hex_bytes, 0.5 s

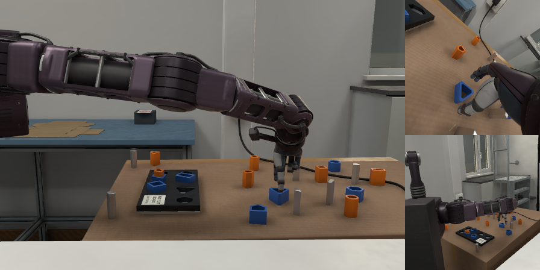R 187 270 826, -1 100 0, 17 0 99, 66, tips 12 0 104, 20 79 106, 6 79 105, -8 34 55, -18 33 50. Base. Camera 321, 0 19 98, 100 -1 0

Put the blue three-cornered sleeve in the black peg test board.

80A7FB8008008008002BA800800800800800800800800800800800800800800800800800800
